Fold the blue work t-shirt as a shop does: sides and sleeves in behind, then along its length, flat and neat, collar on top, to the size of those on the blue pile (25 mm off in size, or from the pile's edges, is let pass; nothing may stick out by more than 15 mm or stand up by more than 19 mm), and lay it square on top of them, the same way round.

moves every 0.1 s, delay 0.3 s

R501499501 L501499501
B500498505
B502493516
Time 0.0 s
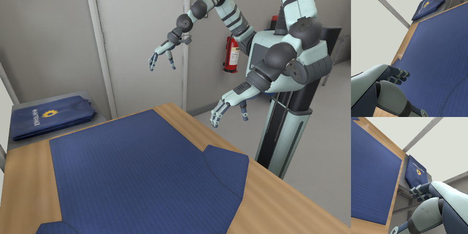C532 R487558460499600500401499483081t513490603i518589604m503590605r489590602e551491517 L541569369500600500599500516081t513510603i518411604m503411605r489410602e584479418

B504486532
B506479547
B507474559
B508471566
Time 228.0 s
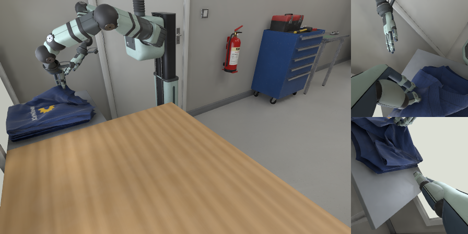C532 R353592540500600500439500420024t546587562i522621581m504627588r485622582e348509615 L363587474500600500539500408000t512470605i518458606m503459606r489461602e436509459

L501501512
L501502512
L501502513
L501503513
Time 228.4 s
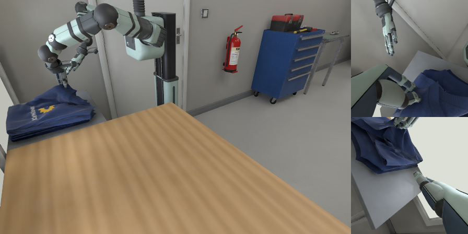C532 R353592540500600500439500421024t546587562i522621581m504627588r485622582e348509615 L363587479501600500539500408000t512470605i518458606m503459606r489461602e436509459

L501503514
L501504513
L502504513
L501504513
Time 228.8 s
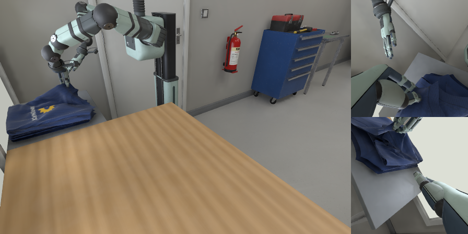C532 R353592540500600500439500421024t546587562i522621581m504627588r485622582e348509615 L363588484501600500538500408000t512470605i518458606m503459606r489461602e435509459

L501505513e496507500
L501507513
L501509512
Rm500502497 L502509512
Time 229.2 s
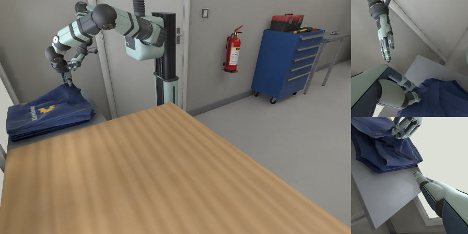C532 R353592540500600500439500421024t546587562i522621581m504627588r485622582e348509615 L363590490501600500539500408000t512470605i518458606m503459606r489461602e434509460

L502510511
L501511511
L501511510
L502509509
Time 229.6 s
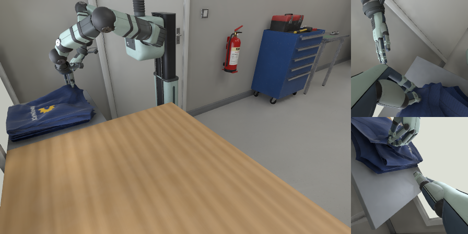C532 R353592540500600500439500421024t546587562i522621581m504627588r485622582e348509615 L363594495500600500539500408000t512470605i518458606m503459606r489461602e432512460

L502509507
L502510507
L501509506
L501508505
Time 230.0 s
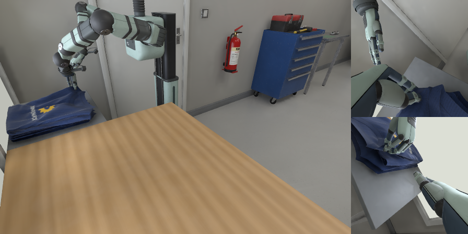C532 R353592540500600500439500421024t546587562i522621581m504627588r485622582e348509615 L363599499500600500539500408000t512470605i518458606m503459606r489461602e430514461

L501508504
L502508503
L502506503
L501505503
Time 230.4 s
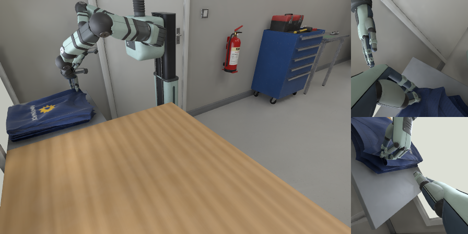C532 R353592540500600500439500421024t546587562i522621581m504627588r485622582e348509615 L364603502501600500539500408000t512470605i518458606m503459606r489461602e429517462

L501503502
hold
hold
hold
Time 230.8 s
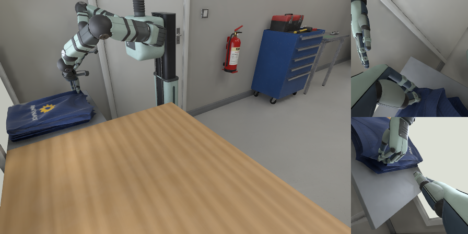C532 R353592540500600500439500421024t546587562i522621581m504627588r485622582e348509615 L364606503500600500539500408000t512470605i518458606m503459606r489461602e428518462

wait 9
Lt504468483i498517491m502509494r500498501
L501500502t502486494i500501498m501495499r500493501
L500500502t500510499i500483501m501484500r499480501
L500500502t500520500i499479500m501479500r499478500
L500499502t500524500i499481499m501483499r501483499
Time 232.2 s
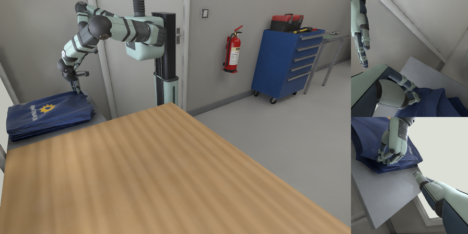C532 R353592540500600500439500421024t546587562i522621581m504627588r485622582e348509615 L364606503500600500539500408000t513469605i518457606m501459606r489460603e428519462

Lt500514500i500488499m501487499
L501500501t500504500m501494500r501494499
L500500502i500498500
L500500502t500499500
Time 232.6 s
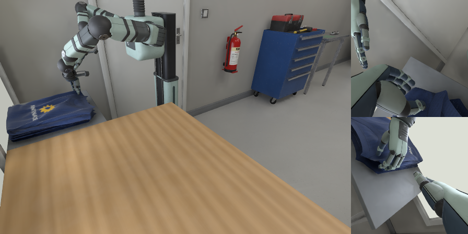C532 R353592540500600500439500421024t546587562i522621581m504627588r485622582e348509615 L363607504500600500539500408037t513487605i517437605m503438605r489438603e427519462

L500500502
hold
L501500501
L501500502
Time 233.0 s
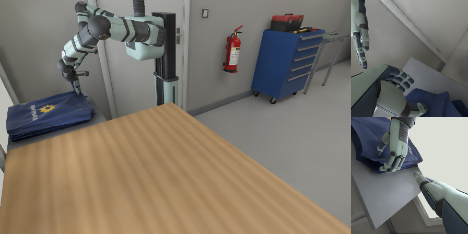C532 R353592540500600500439500421024t546587562i522621581m504627588r485622582e348509615 L363607505500600500539500408042t513488605i517433605m504433606r490433602e427519463

L500500502
L500499502
hold
L501500501
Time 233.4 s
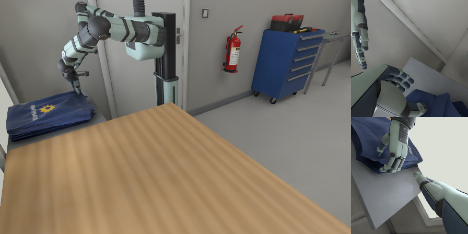C532 R353592540500600500439500421024t546587562i522621581m504627588r485622582e348509615 L363607505500600500539500408042t513488605i517433605m504433606r490433602e426519463

L501499501
L501497500
L501493500
L501490501
L501489501
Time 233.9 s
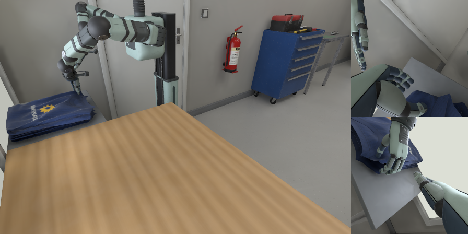C532 R353592540500600500439500421024t546587562i522621581m504628588r485622582e348509615 L362607506500600500539500408042t513488605i517433605m504433606r490433602e426519463

Rm500502497 L501488500
Rm500501498 L501487499
L502487499
Rm500502497 L503489498
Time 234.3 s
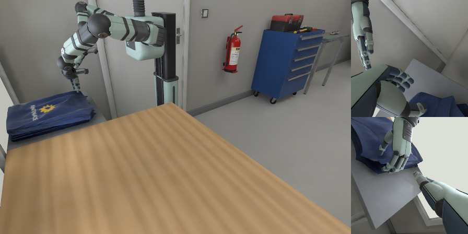C532 R353592540500600500439500421024t546587562i522621581m504628587r485622582e348509615 L362604506500600500539500408042t513488605i517433605m504433606r490433602e426517463

L503490498
Rm500503497 L503492498
hold
Rm500502497
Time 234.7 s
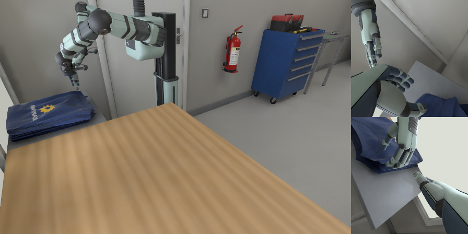C532 R353592540500600500439500421024t546587562i522621581m504626589r485622582e348509615 L363599505500600500539500408042t513488605i517433605m504433606r490433602e428514463

Rm500502497
Rm500500499
R501499500 L501499500
R501497499m500499501 L503496498500498500500
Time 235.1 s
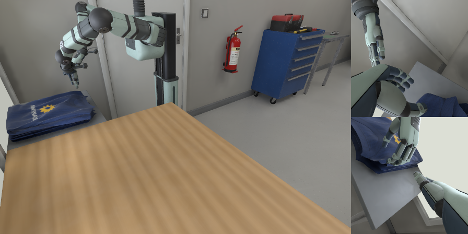C532 R353592540500600500439500421025t546587562i522621581m504629586r485622582e348509615 L363597505500600500539500408042t513488605i517433605m504433606r490433602e429512463

R502495497500501500500 L505493495500495500500
R503494496 L507491493500493501500e512498491
R503493495 L508490492500492501500e513497491
R503492495 L508489491500491500500e514496491
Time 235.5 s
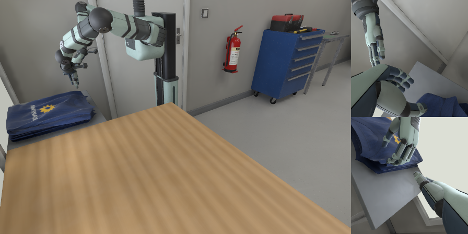C532 R353592540500600500439500421025t546587562i522621581m504629585r485622582e348509615 L363596504501600500540500408042t513488605i517433605m504433606r490433602e430512462

R503491495500501500500 L508488490500490500500
R503491494 L509487490500489500500
R504491493500501500500 L510487489500488500500
R504491493 L510488488500488500500
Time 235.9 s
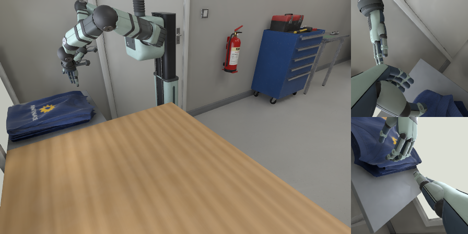C532 R354589537500600500439500421025t546587562i522621581m504629586r485622582e349506613 L366592501500600500550500414042t513488605i517433605m504433606r490433602e436510458

R504491493500501500500 L510488487500487500500
R504492492500502500500 L511490487500487499500
R504493491 L511491487500486499500
R504493491501501500500 L511491487500486500500
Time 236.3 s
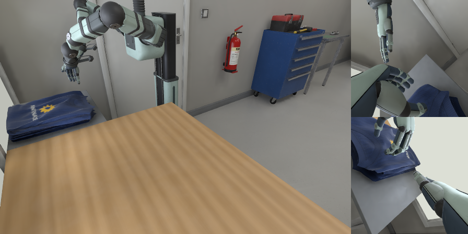C532 R355585535500600500437500422025t546587562i522621581m504629586r485622582e350503609 L370587496500600500565500424042t513488605i517433605m504433606r490433602e444507455

R505492491501502500500 L512492486499485499500
R506492490 L512492486499485499500
R505493489500502499500 L512492486500485499500
R505493489 L512492486500484499500
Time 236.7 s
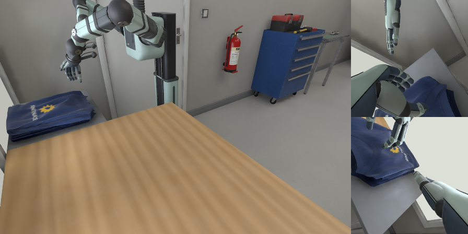C532 R356582531500600500436501423025t546587562i522621581m504629586r485622582e352499604 L374583490501600500579500439042t513488605i517433605m504433606r490433602e453505452

R505493489501502500500 L512492486500484499500e517500496
R505493489501502500500 L512493486500484499500
R506493488 L513493485500484499500
R506493489500502499500 L512493486499485499500
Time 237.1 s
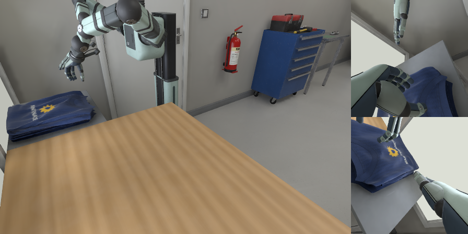C532 R358579526502600501434502425025t546587562i522621581m504629586r485622582e354496598 L379580483502600500591498459042t513488605i517433605m504433606r490433602e461503450

R505494489 L512494487499485499500
R505494489501502499500e504500486 L511494487500485499500
R506495488 L511494487500485499500
R506496488500502500500 L511495487500485499500
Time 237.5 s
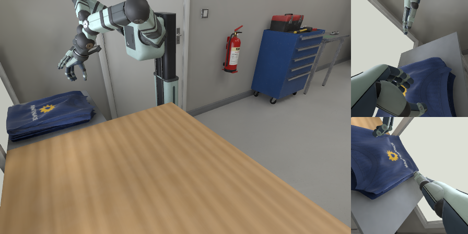C532 R361576520502600502432503427025t546587562i522621581m504629586r485622582e357493592 L384577476503600501598497482042t513488605i517433605m504433606r490433602e468502449

R506496489500502500500 L511496488499486499500
R506496490 L511496489499487499500
R506496490501501499500 L510496489500487499500
R505497490 L509497490500487499500
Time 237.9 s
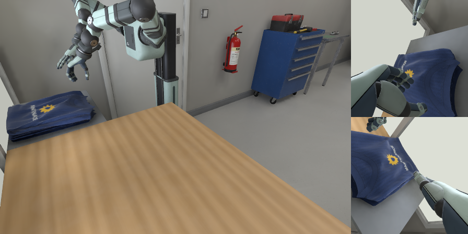C532 R363574515503600503430504429025t546587562i522621581m504629586r485622582e359492586 L389575470504600502600496505042t513488605i517433605m504433606r490433602e473501449

R505497490500501500500 L509498490499488499500
R505498491500502500500 L508498491499489499500
R505498492 L508498492500490499500
R504499493500501500500 L507498493500491499500
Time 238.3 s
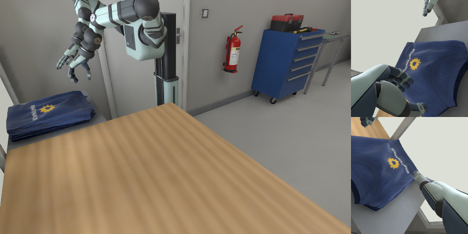C532 R365573510504600504429506430025t546587562i522621581m504629586r485622582e362491580 L393573464505600502597494525042t513488605i517433605m504433606r490433602e476500450

R504499494 L506498494500492500500
R504499495500501499500 L506499495499493500500
R503499496 L505499496499494499500
R502499498 L503499499500496499500
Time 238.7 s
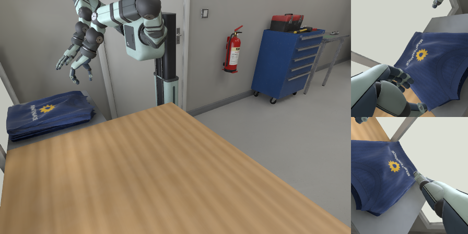C532 R367572505504600504427506432025t546587562i522621581m504629586r485622582e365491576 L397573460506600503592493539042t513488605i517433605m504433606r490433602e478499451

hold
hold
hold
hold
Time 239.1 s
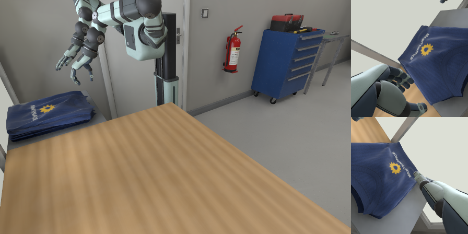C532 R368572503505600505427507433025t546587562i522621581m504629586r485622582e366491573 L398573458506600503588493547042t513488605i517433605m504433606r490433602e478498451

hold
L500500502
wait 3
R500501497500499501500 L502498501
R501502492499498501500 L503496499
R502503489498497501500 L504495497
R501504488498497501500 L505495497
R501505486498497501500 L505494497
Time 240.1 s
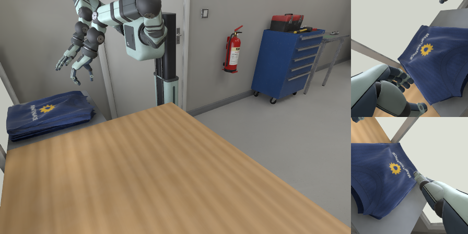C532 R368572502505600504427507432025t546587562i522621581m504629586r485622582e366491573 L399573458506600503588493548042t513488605i517433605m504433606r490433602e478498451

R502506485498496502500 L505494496
R502507484498496502500 L506493495
R501507482497496502500 L507492495e509506498
R501509482497495502500 L507493495
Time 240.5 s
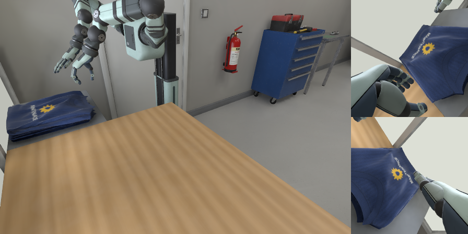C532 R369574496503600502430504429025t546587562i522621581m504629586r485622582e367493569 L400571456506600503588493548042t513488605i517433605m504433606r490433602e481498451

R501510482497495502500 L506493495
R501510482497495502500e499515488 L506493495
R501511482497495502500 L506493496
R501513482497494502500 L506493496
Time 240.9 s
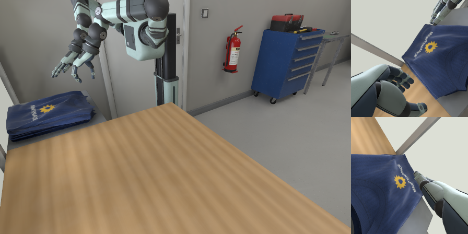C532 R369578488500600499435499424025t546587562i522621581m504629586r485622582e368497564 L403568453506600503588493548042t513488605i517433605m504433606r490433602e486501450

R500513482496494502500 L506493496
R499514482496494502500 L506494496
R499515483497494503500 L505495497
R499515483497494503500 L503495498
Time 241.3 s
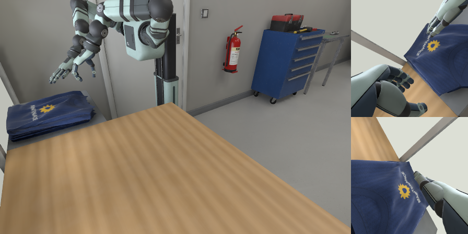C532 R369583479497600495441495419025t546587562i522621581m504629586r485622582e368503559 L405565451506600503588493548042t513488605i517433605m504433606r490433602e489501451

R499515484496494502500 L503496498
R499515485496495502500
R498515486497495502500
R498516486497495502500
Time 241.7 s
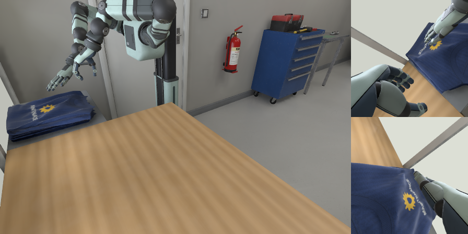C532 R368590471494599490449489415025t546587562i522621581m504629586r485622582e369509554 L407563449506600503588493548042t513488605i517433605m504433606r490433602e492502451

R497518486497495501500
R497518487497496501500
R497518489497496501500
R498518492497496501500
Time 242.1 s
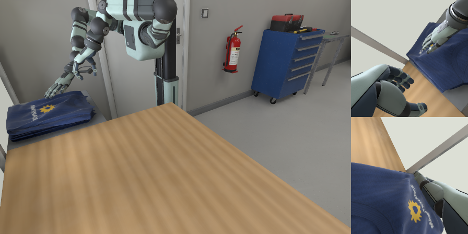C532 R367597463492599485456483412025t546587562i522621581m504629586r485622582e370516551 L408563448506600503588493548042t513488605i517433605m504433606r490433602e492502451

R499517496497496501500
R500516499
R500516501
R500514501
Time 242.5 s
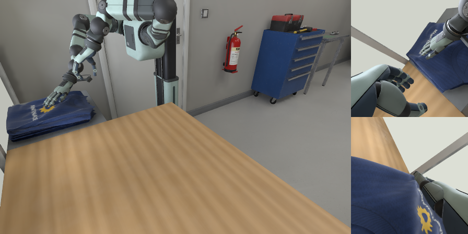C532 R366605458492598481462479410025t546587562i522621581m504629586r485622582e371524548 L408563448506600503588493548042t513488605i517433605m504433606r490433602e492502451

R501513502
R501511502
R500510502
hold
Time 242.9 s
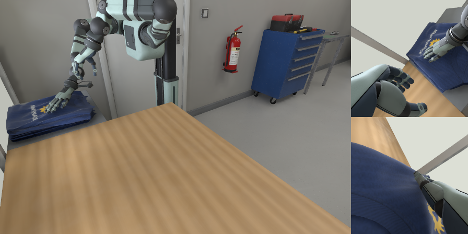C532 R366612457492598480464478409025t546587562i522621581m504629586r485622582e371530547 L408563448506600503588493548042t513488605i517433605m504433606r490433602e492502451

hold
R500496501
R500491501
R501487502
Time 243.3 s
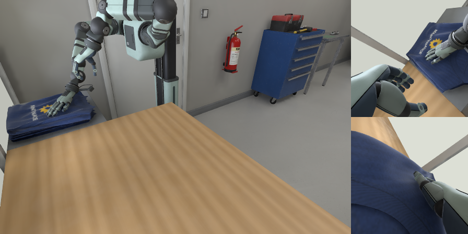C532 R366617457492597479464478409025t546587562i522621581m504629585r485622582e371533546 L408563448506600503588493548042t513488605i517433605m504433606r490433602e492502451

R501486503
R500487503
R500488503e497495503
R502491505500501500500e497497502
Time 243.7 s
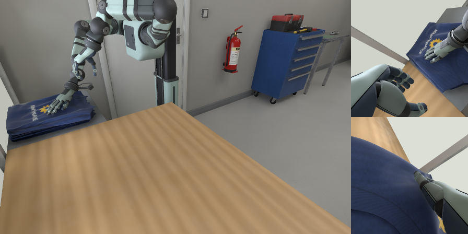C532 R366614457492597479464478409025t546587562i522621581m504629585r485622582e371530547 L408563448506600503588493548042t513488605i517433605m504433606r490433602e492502451

R503495508500503500500
R506496513500504500500
R508497518500504500500
R510498521500504500500
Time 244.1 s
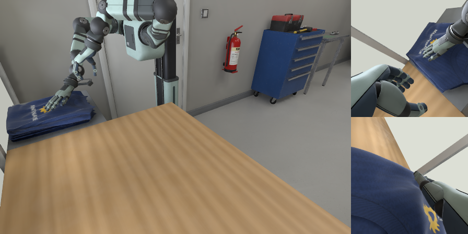C532 R366609458492598479464478410025t546587562i522621581m504629586r485622582e370527548 L408563448506600503588493548042t513488605i517433605m504433606r490433602e492502451

R510498522501504500500
R509498521501504500500
R508499518501504499500
R506500512500504499500
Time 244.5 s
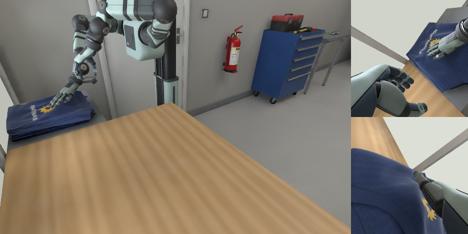C532 R369608465491598480458478412025t546587562i522621581m504629586r485622582e368524550 L408563448506600503588493548042t513488605i517433605m504433606r490433602e492502451

R503501507500503500500
R502506505
R501510503
R500512503
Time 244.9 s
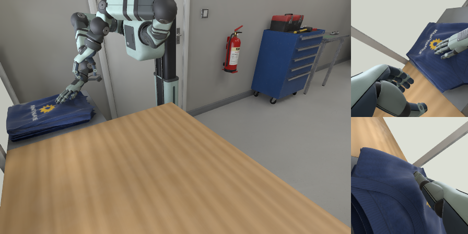C532 R372608472490598481453479414025t546587562i522621581m504629586r485622582e367521552 L408563448506600503588493548042t513488605i517433605m504433606r490433602e492502451

R501513502
R501512502
R501510502
R500505501
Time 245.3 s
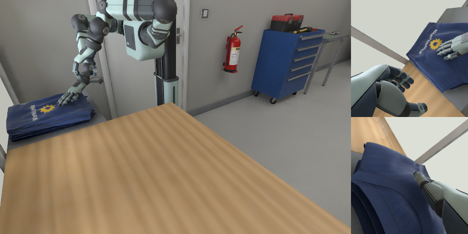C532 R373612473490598482452479415025t546587562i522621581m504629586r485622582e367524551 L408563448506600503588493548042t513488605i517433605m504433606r490433602e492502451

hold
hold
hold
Ri500499500r500499501
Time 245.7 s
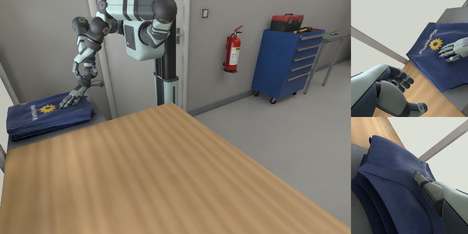C532 R373616473490598482452479415025t546587562i522621581m504629585r485622581e368527550 L408563448506600503588493548042t513488605i517433605m504433606r490433602e492502451

R500499502
R500494502m500499502
R500489501
R500485501i500500501e497494504
R500484502m499500500
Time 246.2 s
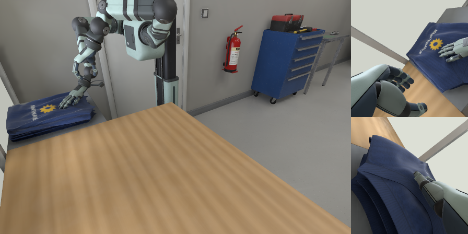C532 R373616473490598482452479415025t546587562i522620581m504629585r485622582e368527550 L408563448506600503588493548042t513488605i517433605m504433606r490433602e492502451

R500487503m500501498
R499490503500502500500
R499494503500504500500m500500499
R499497504500506500500
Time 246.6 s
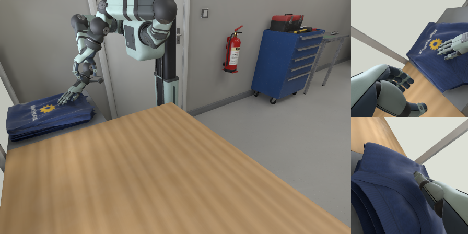C532 R373610473490598482452479415025t546587562i522620581m503629586r485621582e366524552 L408563448506600503588493548042t513488605i517433605m504433606r490433602e492503451

R497499506500507500500m500500501
R496499508500507500500
R495499509500507500500
R494499510500508500500m500500499
